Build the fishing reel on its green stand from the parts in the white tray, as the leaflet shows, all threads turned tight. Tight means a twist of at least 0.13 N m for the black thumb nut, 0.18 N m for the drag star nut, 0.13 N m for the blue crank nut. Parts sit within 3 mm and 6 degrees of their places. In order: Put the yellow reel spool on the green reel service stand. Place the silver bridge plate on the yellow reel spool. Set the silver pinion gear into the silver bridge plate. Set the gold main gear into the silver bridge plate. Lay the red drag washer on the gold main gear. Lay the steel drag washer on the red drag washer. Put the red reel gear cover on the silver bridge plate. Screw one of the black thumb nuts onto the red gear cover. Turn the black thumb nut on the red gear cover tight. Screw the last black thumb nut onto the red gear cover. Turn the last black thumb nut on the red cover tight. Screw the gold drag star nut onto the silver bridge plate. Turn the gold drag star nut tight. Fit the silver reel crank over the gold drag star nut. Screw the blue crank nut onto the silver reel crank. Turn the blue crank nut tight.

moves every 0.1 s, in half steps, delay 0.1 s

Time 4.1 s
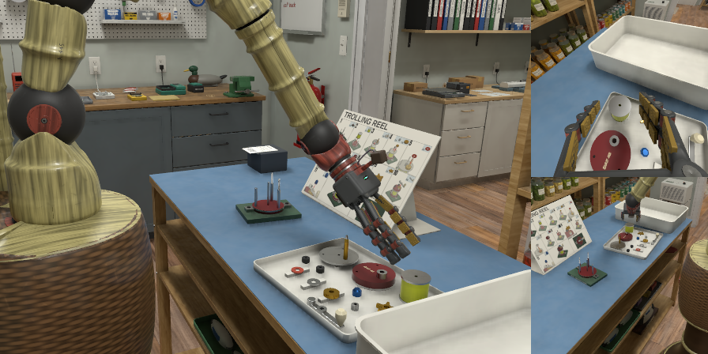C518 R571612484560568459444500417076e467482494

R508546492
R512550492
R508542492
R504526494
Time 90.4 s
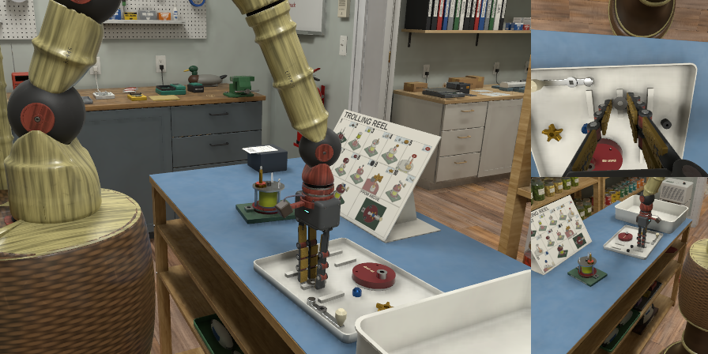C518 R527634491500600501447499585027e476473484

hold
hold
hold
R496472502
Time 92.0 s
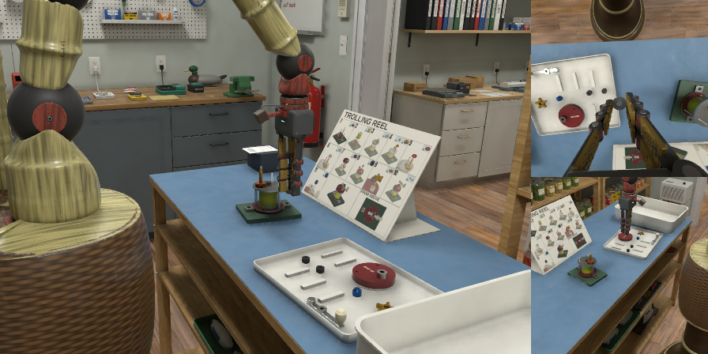C518 R516596532500600499457501590025e450453497

R466478613504508502500
R466484615504506502500
R466488615502506502500
R464492615502506502500
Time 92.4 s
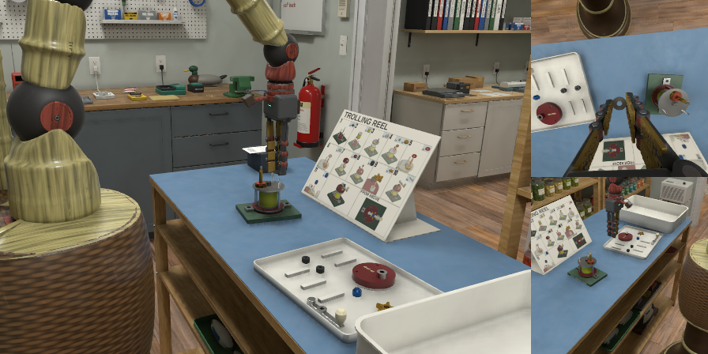C518 R509592557500600499461501592025e446454507

R464498615502506500500
R464506613502506500500
R466512609504506500500
R473520586504506502500
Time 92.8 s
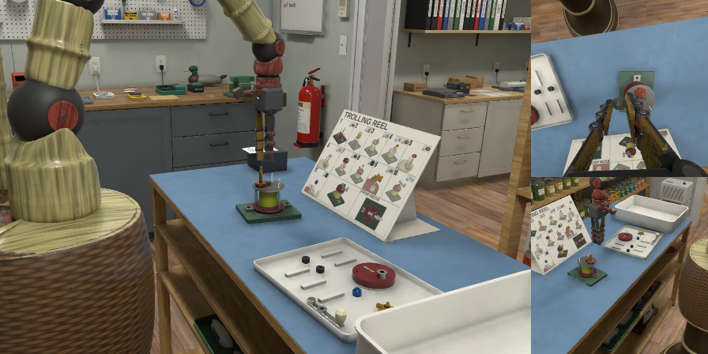C518 R502593582500600499466501594025e445458519

R481524558
R492520528502502500500
R496512508
hold
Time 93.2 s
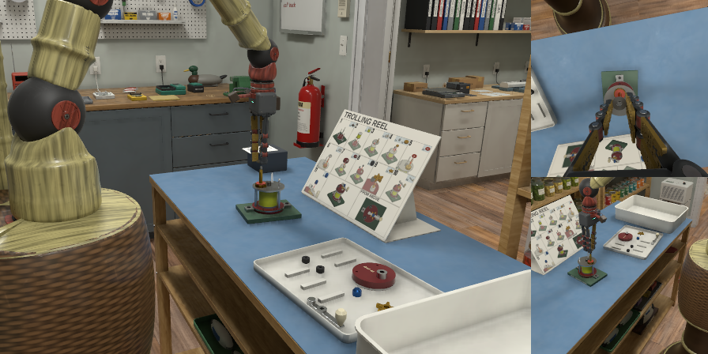C518 R499598594500600499468501595025e446463528

hold
hold
hold
hold
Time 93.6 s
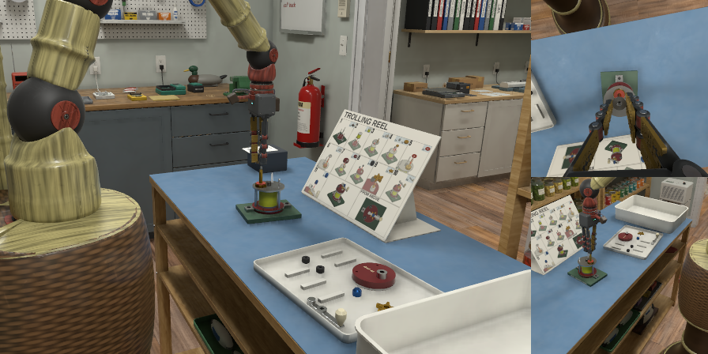C518 R498598594500600500468500595025e446464528

hold
R500496494
hold
hold
hold
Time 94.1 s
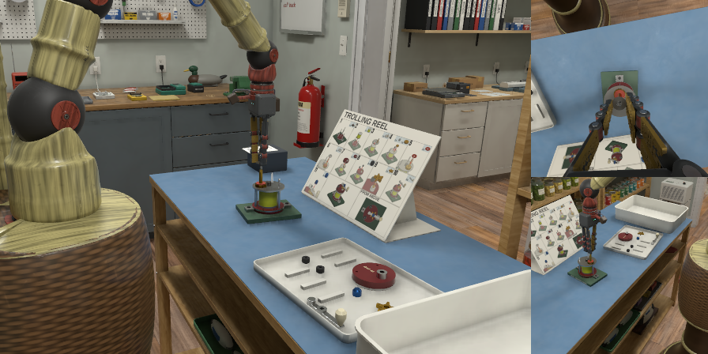C518 R498598593500600500468500595025e446464528

R502508498
R502516498502500500500
R502516498
R500508498
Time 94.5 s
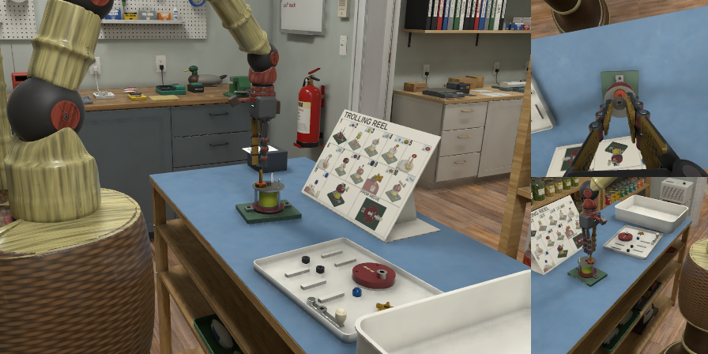C518 R499600593500600500468500595025e447465529

R498504498
R498504498
R500504498
R500502496
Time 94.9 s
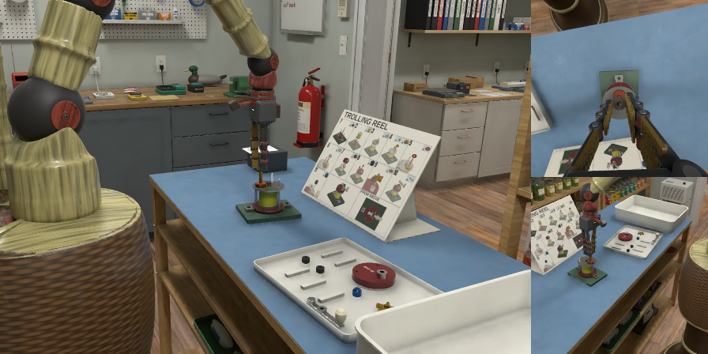C518 R499603594500600500468500595025e448466530

hold
hold
R500502496
R500506496
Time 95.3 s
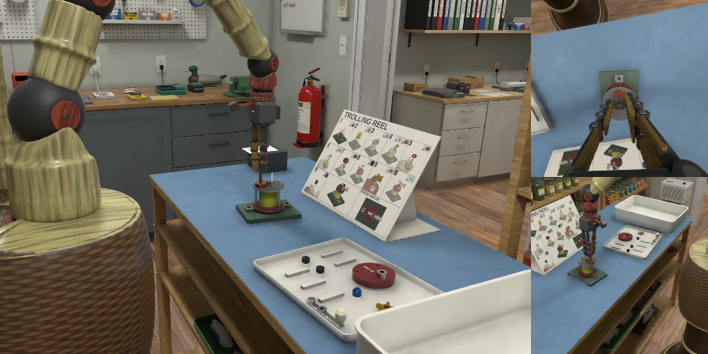C518 R499603594500600501468499595025e448466530

R500506498
R500504498
hold
R500498496
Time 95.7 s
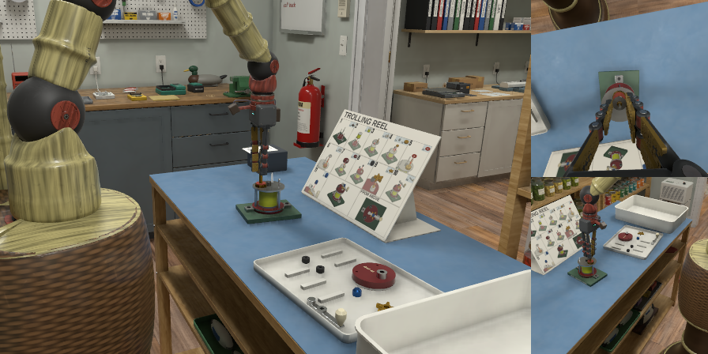C518 R499605594500600500468499595025e449467531

hold
hold
R500510496
R500524496
R500528496
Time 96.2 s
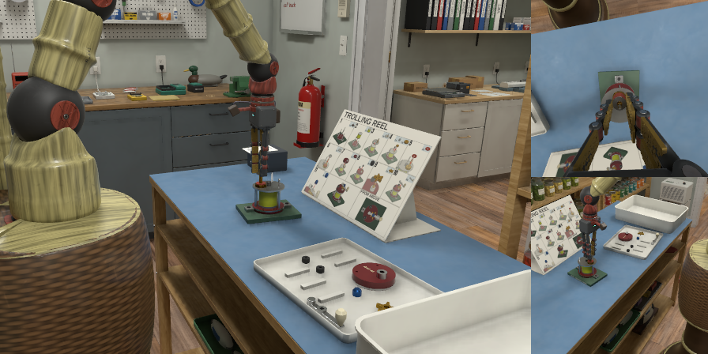C518 R499607594500600501468499595025e449467531

R500522498
R500514498
R498508496
hold
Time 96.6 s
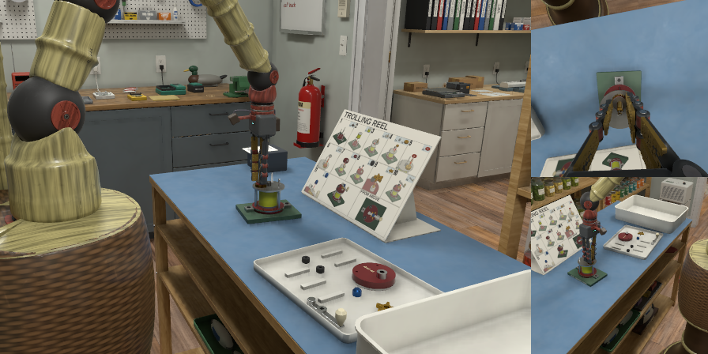C518 R499612594500600500468500595025e450470533

hold
R500498498
hold
R500498498500500500511
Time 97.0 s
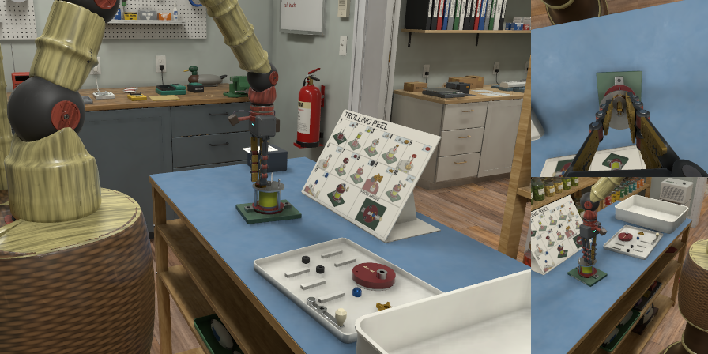C518 R499612594500600500468500595025e450470533

hold
hold
hold
hold
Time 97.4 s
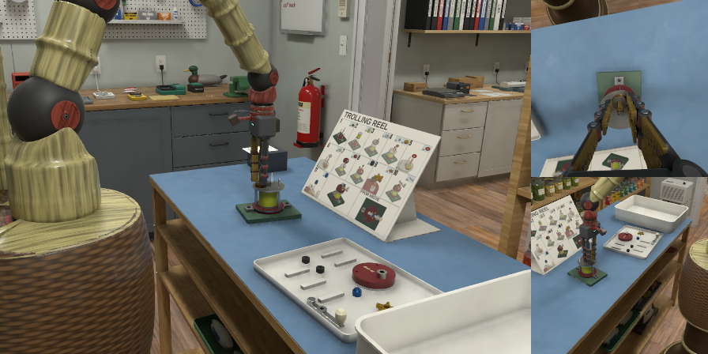C518 R499612594500600500468500595033e451471533

hold
hold
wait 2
R500476496
R500454496
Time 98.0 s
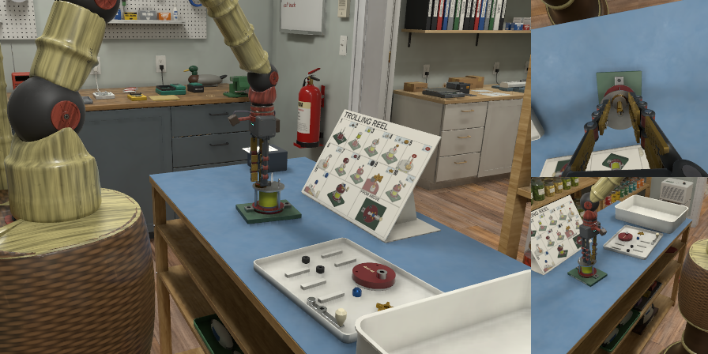C518 R499612594500600500468500595037e451471533

R498428498
R500416492500504500500
R517428468498518506500
R535452443498534514540
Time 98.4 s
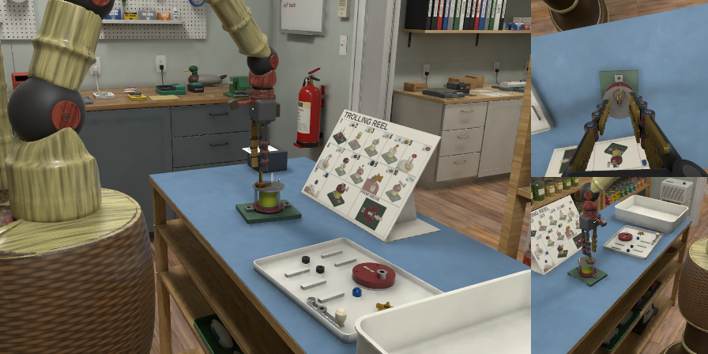C518 R499599593500600501469499595037e447464528

R551476419498546518540
R560488405498552520540
R560498399500552522540
R558500401502552520540
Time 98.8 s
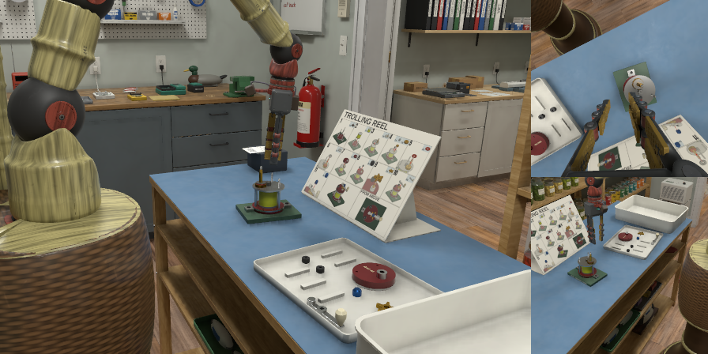C518 R509593578488599501500499600037e453462519

R558504401502552518540
R558508401504552518540
R558512401506552518540
R558512403508552516540
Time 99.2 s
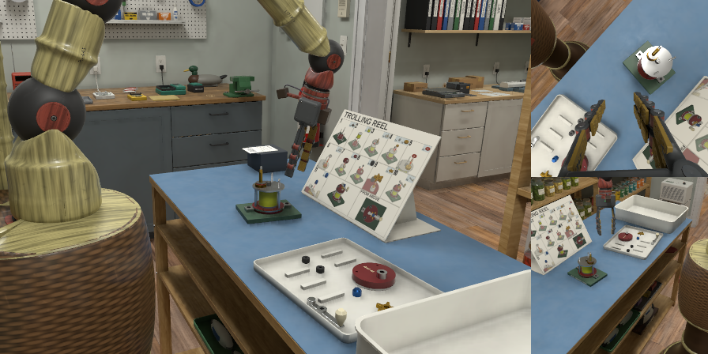C518 R521594557476596511539499592060e464464508

R556514403510550514537
R554518401512550514500
R554520403514552512500
R556522403514552510500
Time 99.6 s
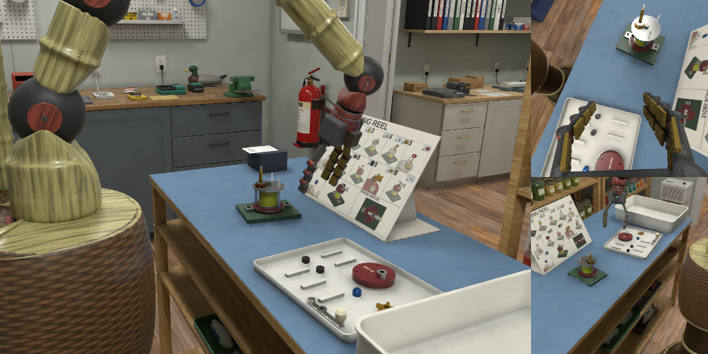C518 R534598536472592529571500570096e474467494

R554526405514552510500
R554530407516552508500
R554534409518552506500
R551540411518554504500
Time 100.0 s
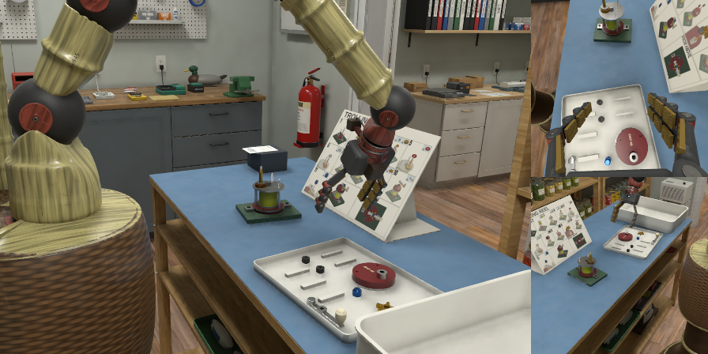C518 R546604515480585549593501537106e482474478

R549552419518554502500
R547558429518552498500
R535558455514542498500
R518550480510532498500
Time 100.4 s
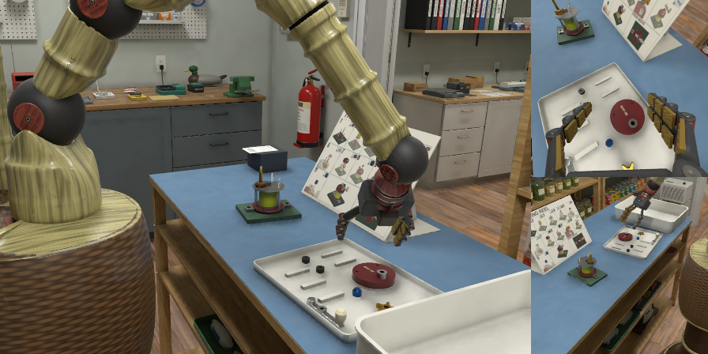C518 R557615497500576565600501498106e488483462

R506532498504520496500
R498514504502510496500
R496502504
hold
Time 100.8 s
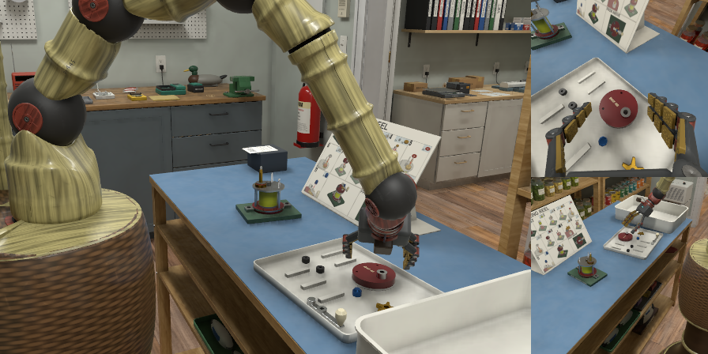C518 R560623494512572568598501482106e490489458

hold
hold
hold
hold
R496496504
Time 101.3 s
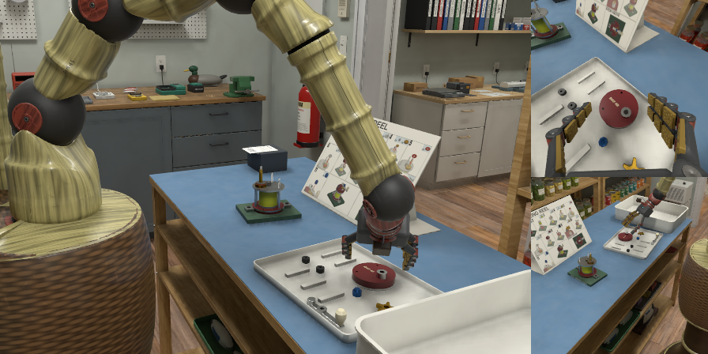C518 R560624494513572568598500482106e490489458

R496496506
R496496504
hold
hold
R498506504
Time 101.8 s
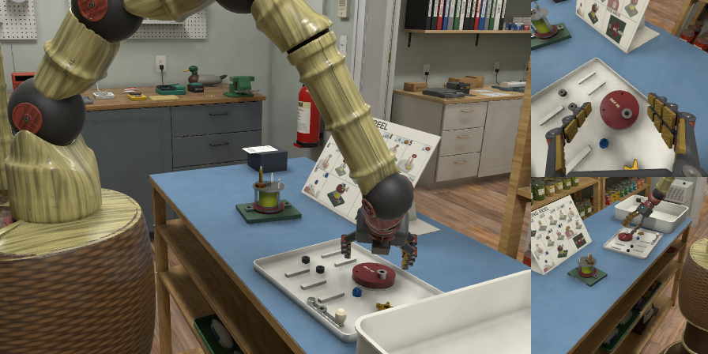C518 R560624495513572568598500482106e490489459

R498518508
R498530514
R498534516
R498528512
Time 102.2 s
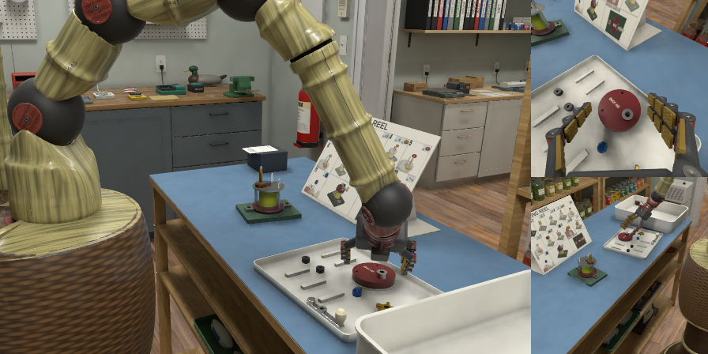C518 R560629497512572568598500482106e492492459

R498516506
R498506504
R496502502
hold
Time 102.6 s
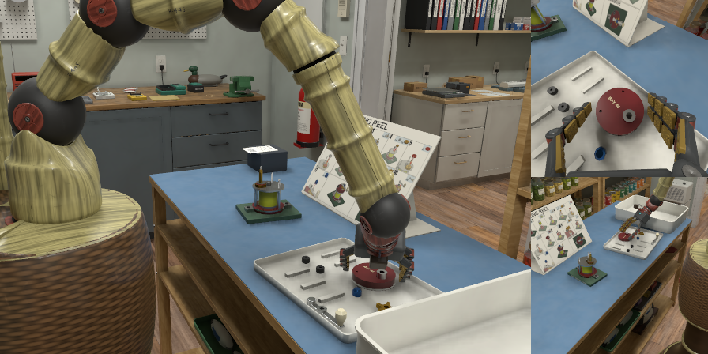C518 R560633498512572568598500482106e494495460

R498498500500500500479
hold
hold
hold
hold
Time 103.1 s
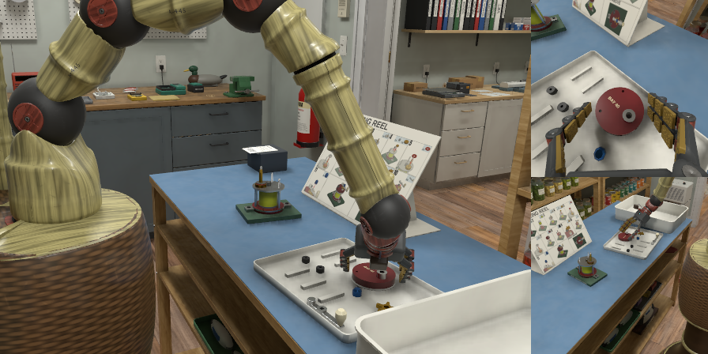C518 R560633498512572568598500482106e494496460

hold
hold
hold
hold
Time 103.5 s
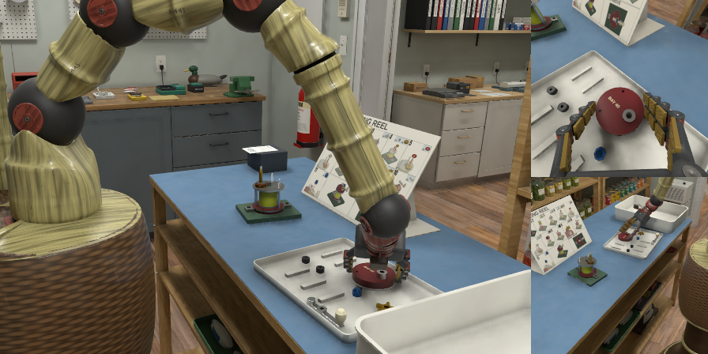C518 R560633498512572568598500482091e494496460

hold
R496496502500500500494
hold
hold
hold
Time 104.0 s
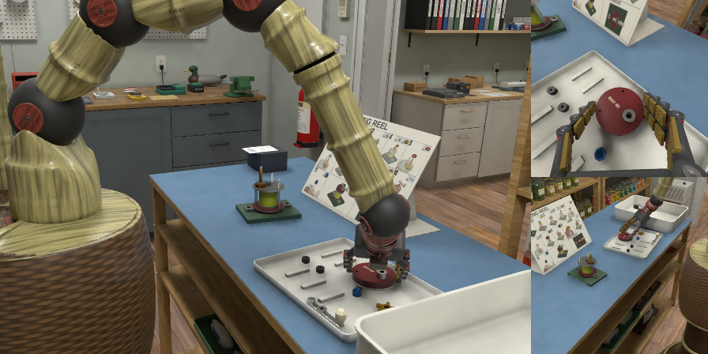C518 R560633499512572568598500482091e494495460

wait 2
R498472500
R496446500500504500500
R492422506496518500500
R484412518492532502500
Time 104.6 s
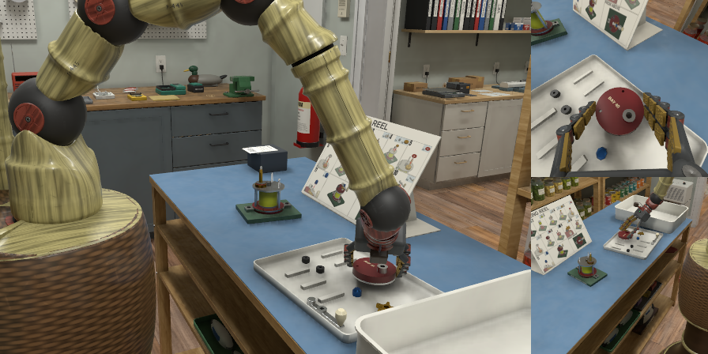C518 R560628498513572568598500480091e492491461

R475406538490542504500
R465408553490548506500
R455418567490550506500
R451428575492548506500
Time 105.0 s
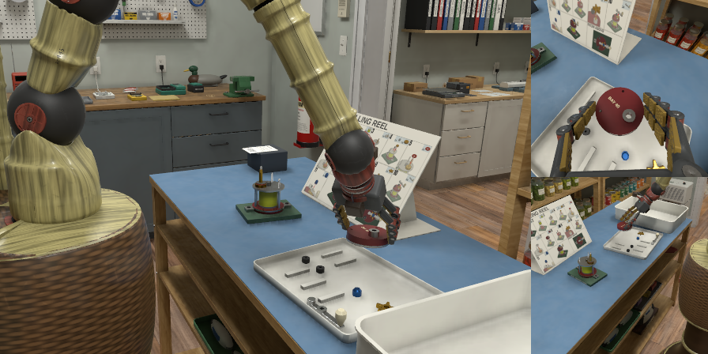C518 R556610505531577556587500452091e474470470

R447440581496548504500e413442567
R445450585498548504500
R445458587498548504500
R445462587500546502500
